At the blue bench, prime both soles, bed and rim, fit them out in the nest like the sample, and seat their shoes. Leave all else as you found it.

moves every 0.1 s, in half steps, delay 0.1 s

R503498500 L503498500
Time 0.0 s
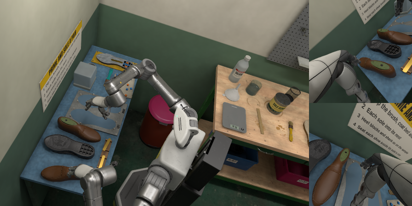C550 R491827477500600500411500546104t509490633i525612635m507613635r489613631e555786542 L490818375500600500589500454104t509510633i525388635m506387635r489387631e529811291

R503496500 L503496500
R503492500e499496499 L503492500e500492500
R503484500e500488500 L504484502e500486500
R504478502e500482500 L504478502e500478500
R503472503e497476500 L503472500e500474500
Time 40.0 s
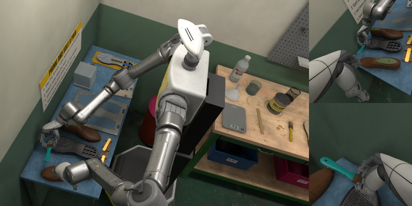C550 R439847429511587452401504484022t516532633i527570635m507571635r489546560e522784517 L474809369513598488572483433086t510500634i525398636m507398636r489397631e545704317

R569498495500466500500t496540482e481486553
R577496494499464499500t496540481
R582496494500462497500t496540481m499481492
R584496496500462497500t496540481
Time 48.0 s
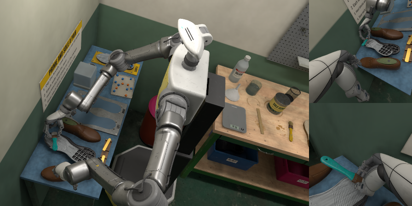C550 R439845443513587452404500474022t516532633i526570635m508570635r489546560e513774538 L474809369513598488572482433086t510500634i525398636m507398636r489397631e545704317

R567504498499478501500t498541481e502494528
R584496487500476500500t498541481e500490530
R583494477500474500500t498541481
R579496464500474500500t498541481
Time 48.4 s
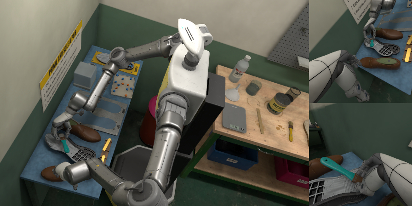C550 R455845441520587455410499457022t516532633i526570635m508570635r489546560e514773544 L474809369513598488572483433086t510500634i525398636m507398636r489397631e545704317

R574496456499474499500t499541481
R572494451499474499500t499541481
R572494454500474500500t499541481
R576494459500472500500t499541481
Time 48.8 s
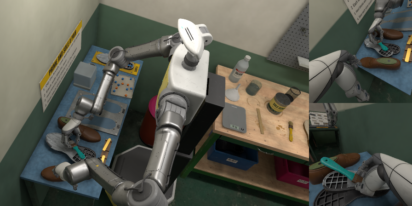C550 R473845429529587461421499439022t516532633i526570635m508570635r489546560e512771542 L474809369513598488572483433086t510500634i525398636m507398636r489397631e545704317

R579494464499472499500t499541481
R580494466500474497500t499541481e478474477
R579494467500474497500t499541481e477472472
R570494464500476500500t499541481e478474465
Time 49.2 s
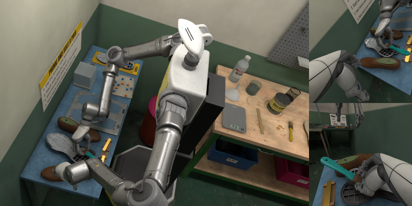C550 R490844422537587467435499424022t516532633i526570635m508570635r489546560e508767538 L474809369513598488572483433086t510500634i525398636m507398636r489397631e545704317

R561492460500478500500t499541481e479474457
R542480469499484499500t499541481m497481491
R522460482499492499500t499541481
R509466495t499541481
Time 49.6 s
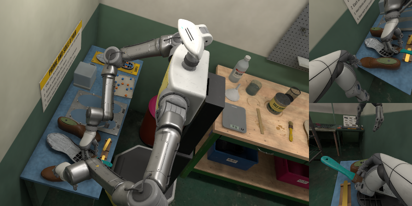C550 R497840416540587471442499418022t516532633i526570635m506570635r489546560e505763533 L474809369513598488572483433086t510500634i525398636m507398636r489397631e545704317

R504484502t499541481
Rt499541481
Rt499541481m500481492
R499498501t499541481
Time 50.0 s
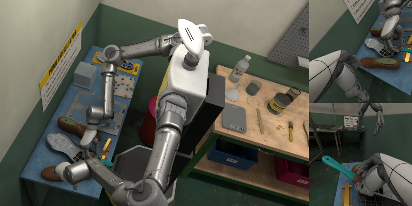C550 R497838416540587471442499418022t516532633i525570635m506570635r489546560e504762533 L474809369513598488572483433086t510500634i525398636m507398636r489397631e545704317

R467498512500512500500t498541481
R427498525500528500500t498541481
R406498534499536501500t498540481m499481491
R401498535499538501500t498540481
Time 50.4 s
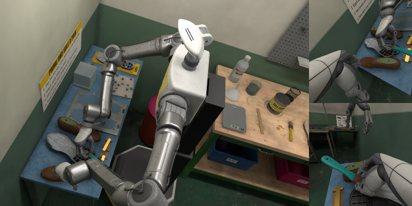C550 R484838420535587464429499429022t516532633i526570635m507570635r489546560e507765537 L474809369513598488572483433086t510500634i525398636m507398636r489397631e545704317

R401498535500538503500t498540481e517524506
R403498531500538503500t498541481
R403502531500538503500t498541481
R403506531500538503500t498540481
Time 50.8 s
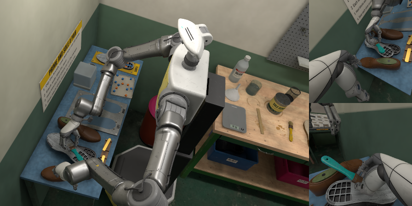C550 R461838426523587456413499451022t516532633i526570635m507570635r489546560e510770537 L474809369513598488572483433086t510500634i525398636m507398636r489397631e545704317

R403512531500538503500t498540481
R406520531499538501500t498540481
R418526527500532503500t498540481e513520452
R437528521500526503500t498540481
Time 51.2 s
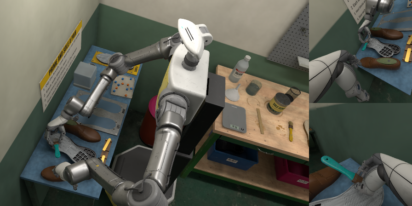C550 R438843433510587452403498477022t516532633i526570635m507570635r489546560e513775530 L474809369513598488572483433086t510500634i525398636m507398636r489397631e545704317

R463524504t498540481
R486516485501502501500t498540481
R504504466501494501500t498540481
R517496451499488501500t498541481e489480456
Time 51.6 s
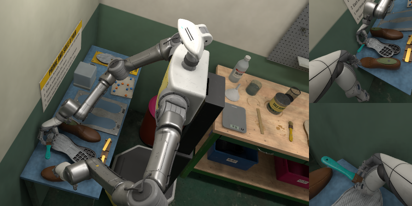C550 R435846430509587452402498479022t516532633i526570635m507570635r489546560e514775521 L474809369513598488572483433086t510500634i525398636m507398636r489397631e545704317

R534492449499486501500t498541481e485478473
R551488455501486501500t498541481e490488493
R549472482500490500500t498541481
R538454511t498541481
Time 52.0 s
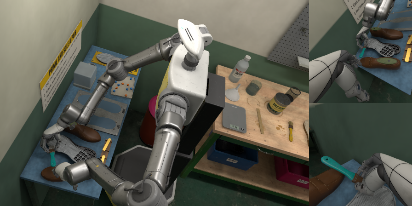C550 R443843421513587453405498470022t516532633i526570635m507570635r489546560e512773521 L474809369513598488572483433086t510500634i525398636m507398636r489397631e545704317

R540452545500498500500t498541481
R551460572500498500500t498541481
R560466584499496499500t498541481
R562472587t498541481
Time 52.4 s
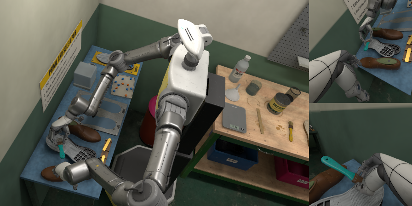C550 R454834434513587453405497469022t516532633i526570635m507570635r489546560e514774542 L474809369513598488572483433086t510500634i525398636m507398636r489397631e545704317

R564478588t498541481
R564484588t498541481
R562490590499496499500t498541481
R564496591t498541481
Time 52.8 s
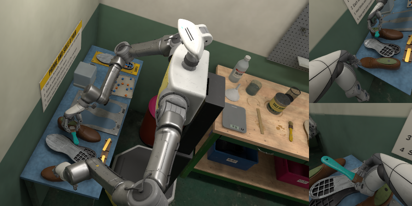C550 R467831452513587453405497468022t516532633i526570635m507570635r489546560e523775564 L474809369513598488572483433086t510500634i525398636m507398636r489397631e545704317

R564500591t498541481e547486588
R564504588501498499500t498541481
R543504561501496499500t498541481
R518502525t498541481
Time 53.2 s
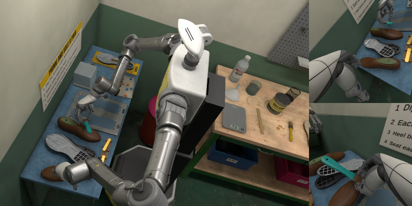C550 R479831469514587453406497466022t516532633i526570635m507570635r489546560e533773580 L474809369513598488572483433086t510500634i525398636m507398636r489397631e545704317

Rt498541481
Rt498541481
R501498504499502499500t498541481 L501500504t500501500i500499500r500501500
R504488537494516503500t498541481 L498514532501518501500t499500500
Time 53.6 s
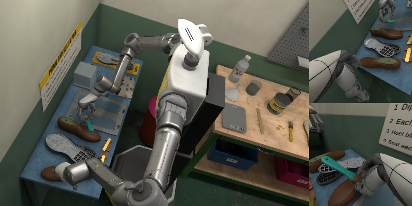C550 R479831470515587453406498466022t516532633i526570635m507570635r489546560e533772581 L474809369513598488572483433086t510500634i525398636m507398636r489398631e545705317

R507478578488534508500t498541481 L492534570506542500500t500495500i500502500m500501499
R508474599485544511500t498541481 L487544592508556500500t500499500i500501500m500501500
R507474604485548511500t498541481e630544534 L486546596508560500500t500498500m500501500
R505474602485548511500t498541481e627540521 L484548594508560500500t500502499
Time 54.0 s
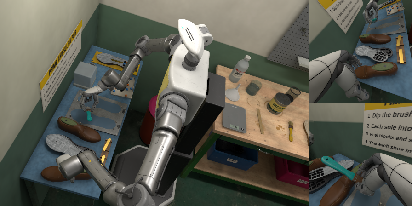C550 R479825491491582443401489500022t516532633i526570635m507570635r489546560e558781590 L471820389508599490537487408083t511498634i525399636m507399635r489398631e535724319

R505474599485548511500t498541481e623538508 L484548591510558502500
R507474598485548511500t498541481e619536495 L484546591510558502500t500501500
R507472598485550514500t498541481e612532485 L484546591507558502500
R507474598485550514500t498541481 L484546591507558502500
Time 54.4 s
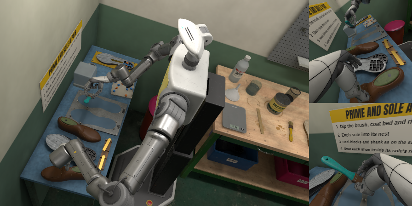C550 R478819509467575442407483532022t516532633i526570635m507570635r489546560e583788591 L467829406505600493499493400085t510499634i525398636m507399635r489398631e520743330

R507474598485548511500t498541481 L484546591508558500500
R507474598485548511500t498541481e583530463 L484548591508558500500
R505474596487550512500t498541481e572530457 L483546590508556503500e429554597
R504474595487550512500t497541481i497479491e561530451 L491530561506538503500
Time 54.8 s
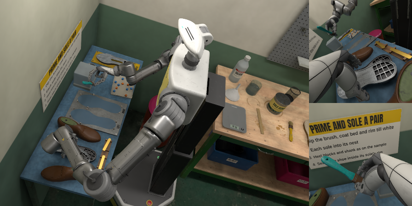C550 R478813533440564453428482567022t516532633i526570635m507570635r489546560e601793584 L463841429502600499453500412084t510499634i525398636m507399635r489398631e505757349

R504472595485548514500t497541481e547528448 L498508524501516501500
R505472594484550512500t497541482e536528447
R506472591485550511500t497541481i497479492e520530445
R503474591487550512500t497541481e507530446
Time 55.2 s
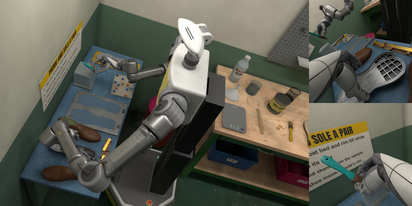C550 R478807551423555468454486587022t515531634i526569635m507570635r489546560e610799574 L463841430502600499450500413084t510499634i525398636m507399635r489398631e503758353

R500478593487550512500t498541481e496528449
R497492588487546509500t498541481e486528450 L500500500
R492510579488540508500t498541481e478528450
R485534569491536508500t498541481e472526452
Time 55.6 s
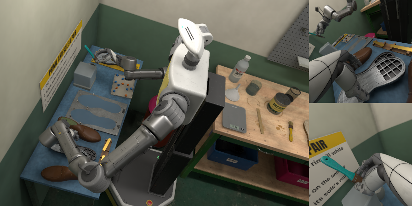C550 R476806573412546493488493599022t515531634i526569635m508570635r489546560e608804564 L462842430502600499450500413084t510499634i525398636m507399635r489398631e503759353

R481560559493532507500t498541481e468524454
R478576553493528507500t498541481e465522456
R477580552493526507500t498541481e459518462
R476582553491526505500t498541481e451514469
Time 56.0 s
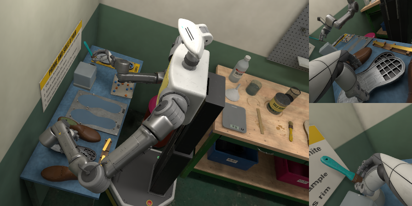C550 R471822585410542508509499600022t515531634i526569635m508570635r489546560e602808556 L462842429502600499450500413084t510499634i525398636m507399635r489398631e503759353

R476580550493524504500t498541481e446514463
R485554531494516503500t498541481e460510466
R497520511t498541481e481504482
R504502502500502500500t498541481
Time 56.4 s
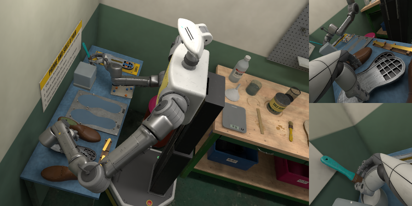C550 R468832591410541515518503598022t515531634i526569635m508570635r489546560e594810550 L462842430502600499450500413084t510499634i525398636m507399635r489398631e503758353

Rt498541481
Rt498541481
Rt498541481
Rt498541481 L500514500
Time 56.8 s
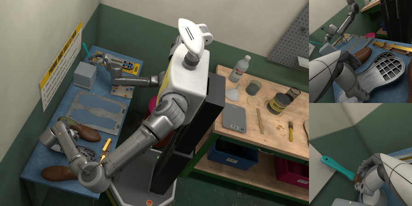C550 R468832591410541516518502598022t515531634i526569635m508570635r489546560e594810550 L462842429502600499450500413084t510499634i525398636m507399635r489398631e503758353

Rt498541481 L500532500
Rt498541481 L500536500
Rt498541481 L500530500
Rt498541481 L503528500
